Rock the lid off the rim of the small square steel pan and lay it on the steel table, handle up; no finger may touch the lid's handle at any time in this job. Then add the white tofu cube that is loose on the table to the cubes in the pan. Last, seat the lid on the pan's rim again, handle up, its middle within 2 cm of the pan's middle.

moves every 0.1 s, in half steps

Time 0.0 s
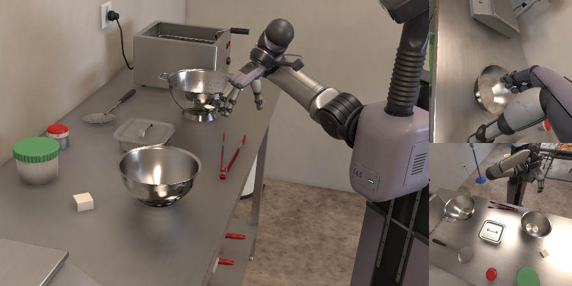C526 R528633569500600500415500448081t513490603i518589604m503590605r489590602e552627647

R501500498
Rm500499500
Ri498500500m500484499r500491501
Ri496500500m500463488r500464495
Ri496500500m501453468r502447473
Ri497500500m502465463r502457456
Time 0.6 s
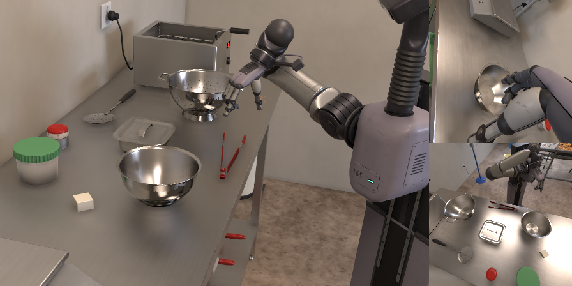C526 R528633569500600500415500448064t513490603i514589604m504544584r490543587e552627647

Rm501485473r502481464
Rr501496482
Rm500499495r500499494
Rt500501500m500500496r500500495
R488500516503506503500t500503501i500497501
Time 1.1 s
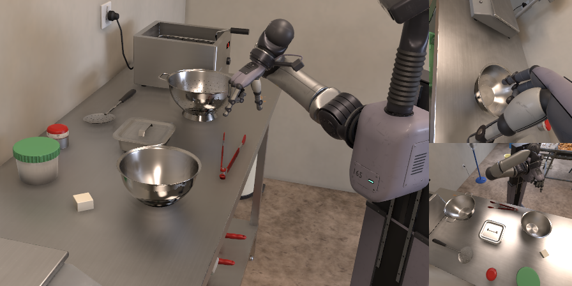C526 R528633569500600500415500448060t513490603i513589604m505537563r491533557e552627647

R466506544505516509500t500516504i500485504m501500497r500500497
R446510570507524512500t500506502i500497501m501500500r500501499
R437512581508528514500t500499500
R436512584509530516500m500500501
R437512581510530516500
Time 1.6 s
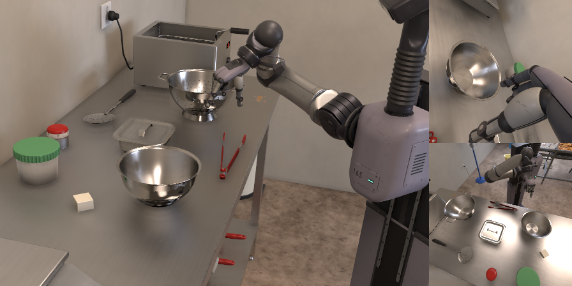C526 R516635585491599506407493464054t513494605i513584606m506537562r491534555e554635651

R437512583510530516500
R436514584510530516500
R436514584509530516500
R436514584510530516500
R437512581510530516500
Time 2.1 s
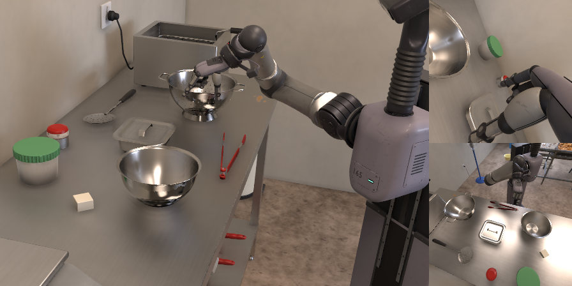C526 R501638604482597516402484485055t513493604i513584605m505537562r491534555e558645654

R435512582510530516500
R435512582509530516500
R435512582509528516500
R451510565507522512500
R473506536506514507500
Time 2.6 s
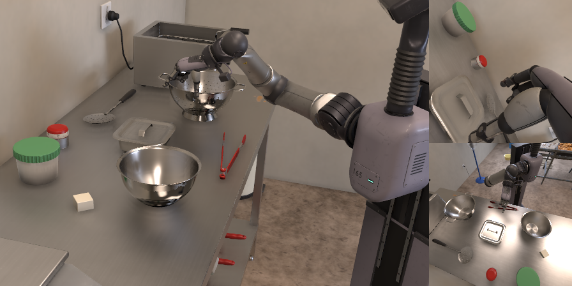C526 R488641621476594525403475504055t513493604i513584605m505537562r491534555e560650655

R491502513503506503500
hold
hold
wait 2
R501498496
R501496496
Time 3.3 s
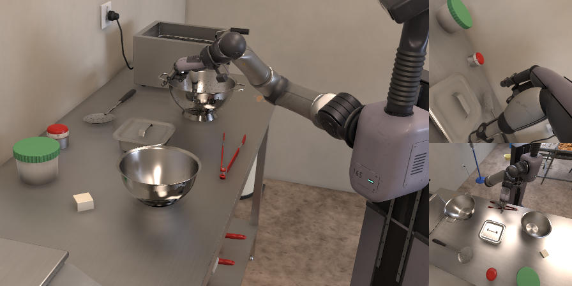C526 R487641622476593527404474505055t513493604i513584605m505537562r491534555e560650655

R501496496
hold
hold
R496502499501500502500
R467516515501506510500
R432532533499512519500
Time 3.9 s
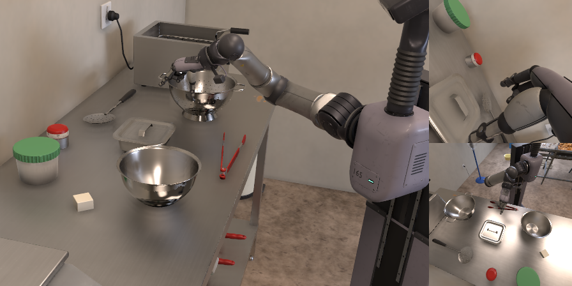C526 R484643623473592527405471507055t513493604i513584605m505537562r491534555e560651655

R407544546497514526500
R400550552496514530500
R398550552494514531500
R398550552492514533500
R396548553488512532500
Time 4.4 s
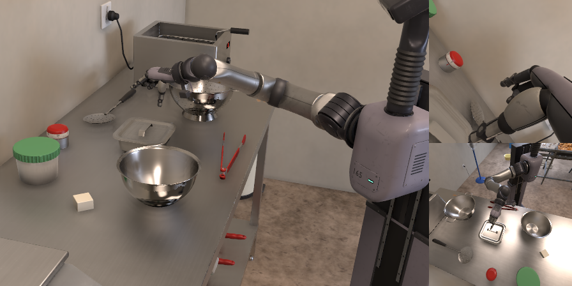C526 R461653635457586527415452519055t513493604i513584605m505537562r491534555e561653656

R396546553486512533500
R396546553482510532500
R398548552480510532500
R404554551478508533500
R413558546479508529500
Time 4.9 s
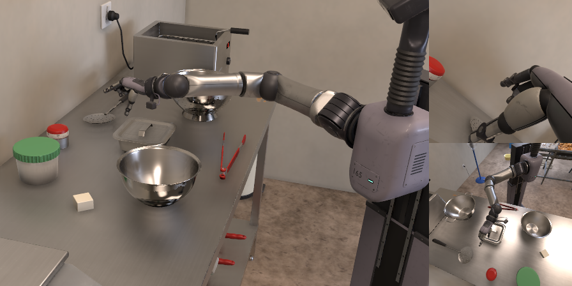C526 R438664646440578519430437533055t513493604i513584605m505537562r491534555e555646652

R438554531485504521500
R465546516
R488534503
R500526500
R508516498
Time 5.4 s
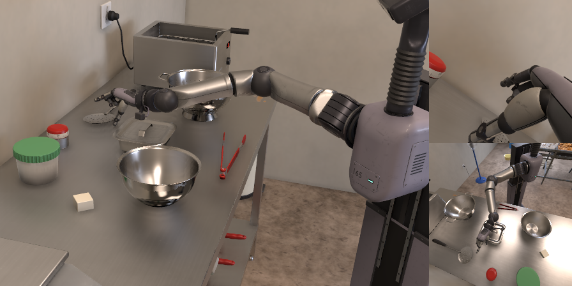C526 R432673649435574516434434537055t513493604i513584605m505537562r491534555e549641647

R514508496
R517502495
R519498493
hold
hold
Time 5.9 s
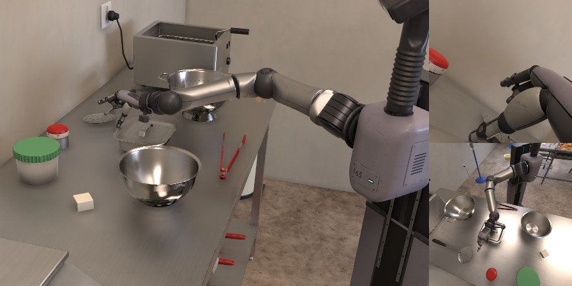C526 R435674649435574516434434537054t513494605i513584605m505537562r491534555e551643649

R503498497
Rt500499500
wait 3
R502498499
R502498501
hold
hold
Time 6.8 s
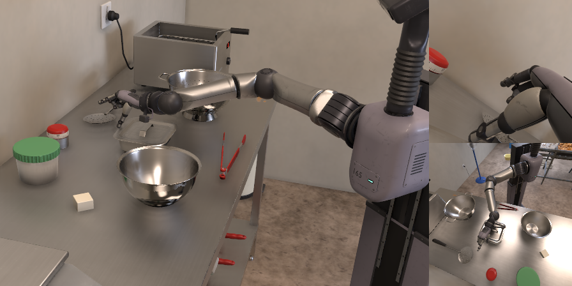C526 R435674649435574516434434537055t513493604i513584605m505537562r491534555e552644649

hold
hold
R507500496
R511500495
R512500497
hold
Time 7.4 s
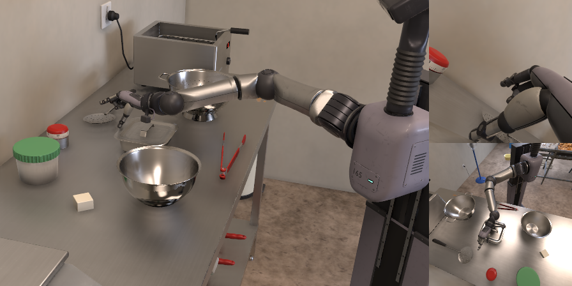C526 R436675649435574516434434537053t513495605i513584605m505537562r491534555e553645650

R503498497500500500500t499497499
hold
Rt499496499
hold
hold
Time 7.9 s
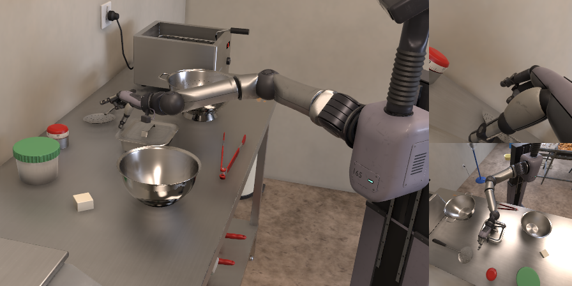C526 R436675649435574516434435538055t512493604i513584605m505537562r491534555e553645650

R504498499
R506496498
R498476501
R490456503t500503500i500497500
R492446500t500508497i499491493
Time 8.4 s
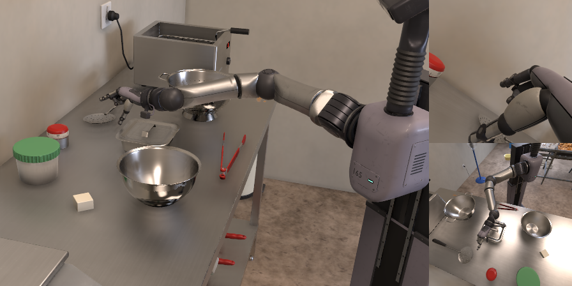C526 R435670649435574516434435538052t512494604i513581606m505537562r491534555e553644650

R505452495502498499500t500512492i499491490
R528470490504496501500t500512488i500492487
R550486485506494500500t500511489i501492490
R563498481507492502500t501511493i501490495
R569502479507492502500t501510497i501490498
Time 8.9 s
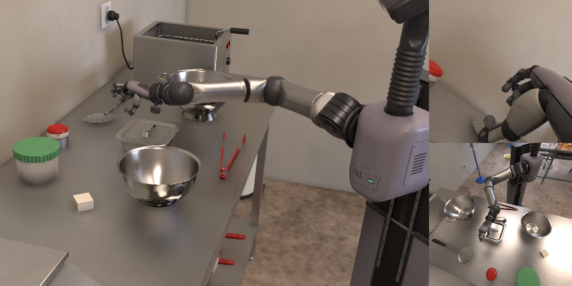C526 R443666646434574516433433533025t513513591i513564592m505537562r491534555e559651654

R573506478509492502500t501509499i501489500
R572506476508492500500t501510500i501489500
R573506478508494500500t501507500i501495500
R572506476508494500500i501496500
R572508476509492502500t500501499i500498499
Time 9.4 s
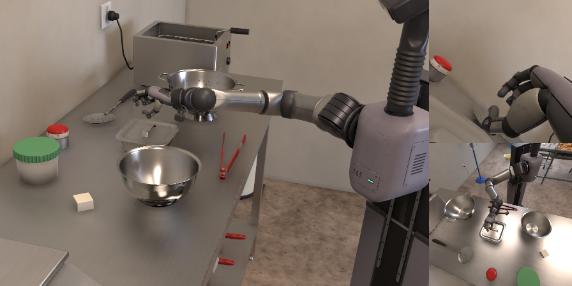C526 R459667642433572517432431525008t515524591i515553592m505537562r491534555e572662659

R572508476507492502500t500499498i501494497m500500499r500500499
R571508479506492500500t500499500i500499500m499500500r500499500
R569510479506494500500t500502499i500498499
R565514480t501508498i501494498m500500498r500500498
R561518481504496499500t500501500i500501500m501500500r500500501
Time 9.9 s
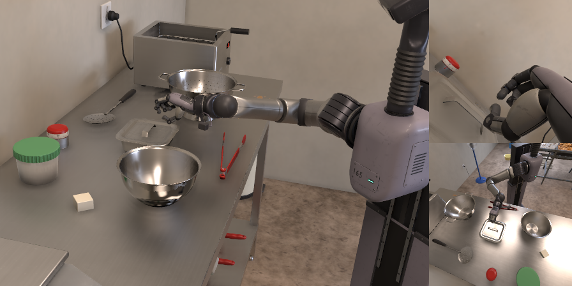C526 R474670637431571517432429519002t515528589i516548590m505537561r491534554e585669660

R557520482t500500501i499503501m500500501r500500501
R554522484502498499500i499505502
R550524485
R546526486
R534528489
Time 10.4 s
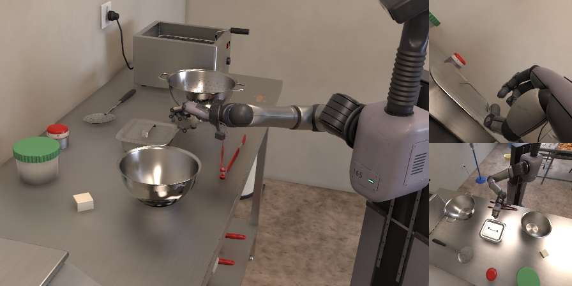C526 R485675635431571517431429517006t515526590i515552592m505537563r491533555e596673659

R525528491
R511530495e516500500
R505532497e509494502
R499532498e503490505
R499530496e501494504
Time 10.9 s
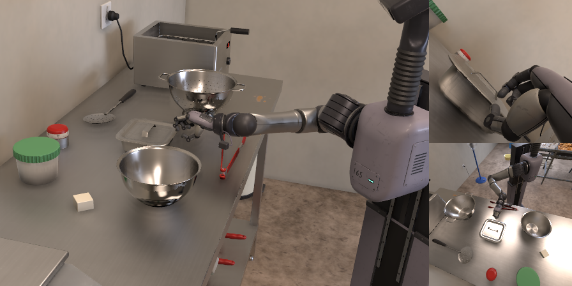C526 R487682634431571517431429517006t515526590i515552592m505537563r491534555e600673659

R499520496e501498502
R499510498e501498502
hold
hold
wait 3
R498498499
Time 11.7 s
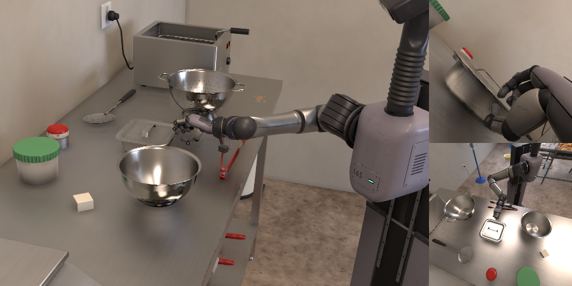C526 R487684634431571517431429517006t515526590i515552592m505537563r491533555e600673659

hold
hold
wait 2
R496498499
R489498499
R487496499
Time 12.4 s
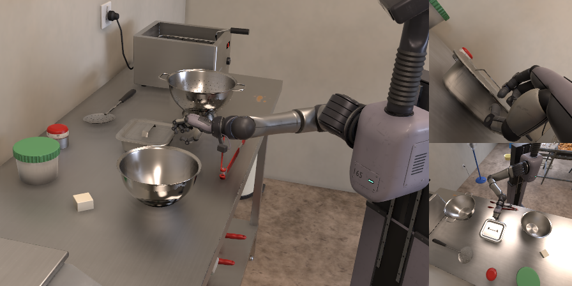C526 R486684634431571517431429517006t515526590i515552592m505537563r491534555e599672659

R487494499
R488494501
R490494503
R492494500
R494494500
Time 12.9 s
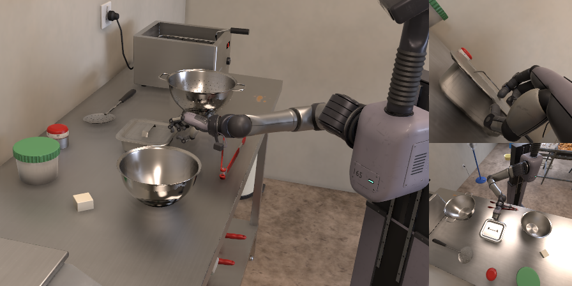C526 R484683635432571517431429517006t515526590i515552592m505537563r491534555e596672660

R494492500
R494492500
R494492500
R496490499
R496488499
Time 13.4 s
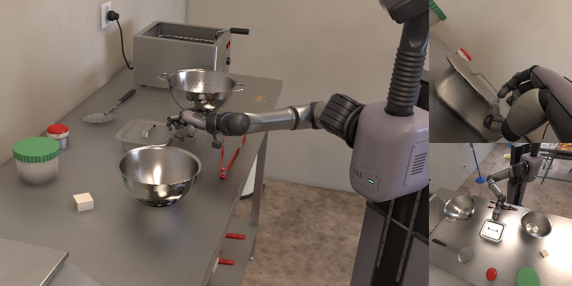C526 R483682635432571517431429517007t515525591i515552592m505537563r491533555e595671660

R498488499
R498490499
Rt500502500
hold
hold
Rt500501499i501496500
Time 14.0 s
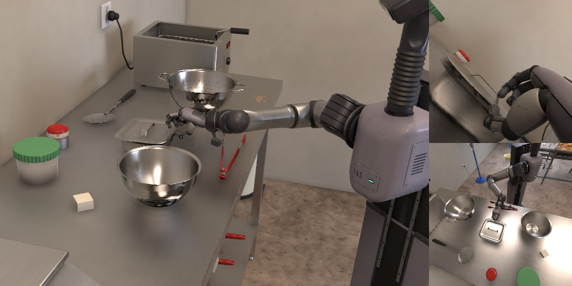C526 R482680635432571517431429517006t515526591i515552592m505537563r491534555e594670661

Ri501495500
Rt500500499i500495500
Ri500495500
Ri500495500
Ri501497500
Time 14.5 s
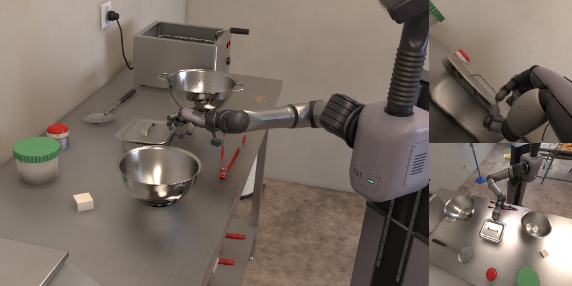C526 R482680635432571517431429517003t515525590i516546592m505537562r491534555e594670661

Rt500503499i500499498m500500499r500500499
Rt500506498i500498497m500500497r500500497
Ri500498498
Rt501505498i501497499m500500497r500500498
Rt500504499m500500497r500500498
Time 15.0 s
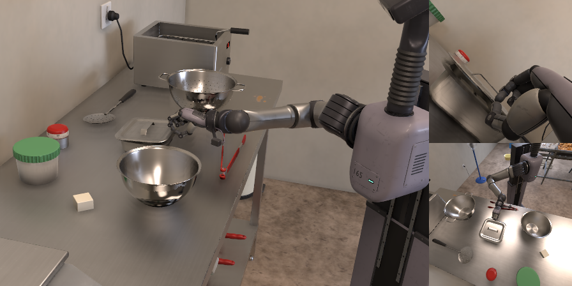C526 R482680635431571517431429517000t515530589i516542590m505537559r491534553e595670661

Ri500498500r500500498
R501500498t500504499i500498500m500500497r500500498
R511500495t500505498i500497499r500500498
R523498492m500500498r500501498
R530496490t501506498i501497499m500500498r500501498
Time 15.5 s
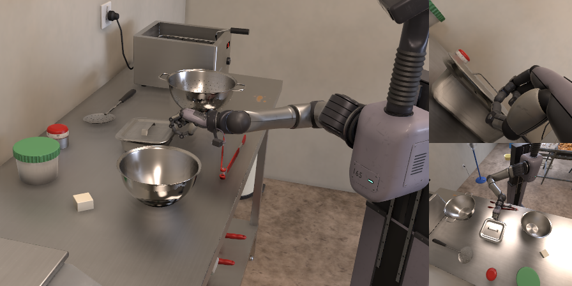C526 R484680635432571517431429517000t515530590i516541590m505537555r491534550e596670661

R534496489m500500498r500501498
R532500489m500501498
R528502490r500501499
R521506492
R515510494
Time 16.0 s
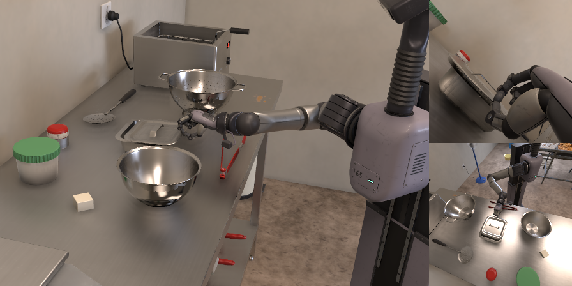C526 R490680633431571517431429517000t515530591i517541591m505538553r491535547e602671660

hold
hold
R501502498
hold
hold
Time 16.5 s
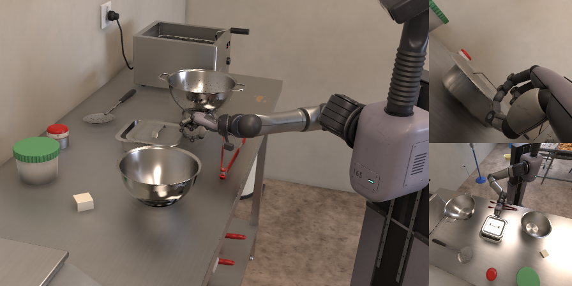C526 R491682633431571517431429517000t515530591i517541591m505538553r491536547e603671660

Rt500504498
R499500498t500501499i500499500
R499502498t500499500i500501500
Rt500498500i500502500
Rt500496500i500504500e499490504
R498502499t500495500i500505501e496482507
R490502501t499491501i499513501m500499504r500499504e488478509
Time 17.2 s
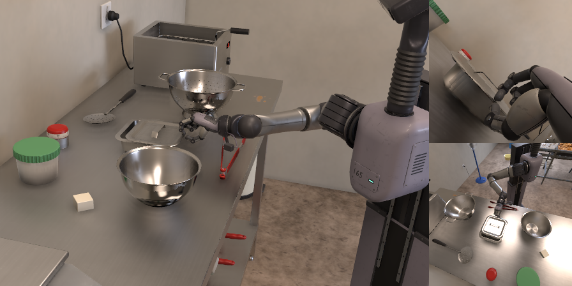C526 R491682633431571517431429517002t515527591i518545591m505538553r491536547e603670660

R480504503t499496500i498511501m500499506e479484508
R474504505i498507500m500499506r500499505e475488507
R470502504t500501499i498502500m500500505r500499504
R472498503501500504500m500500504r500499504
R476490502502500506500
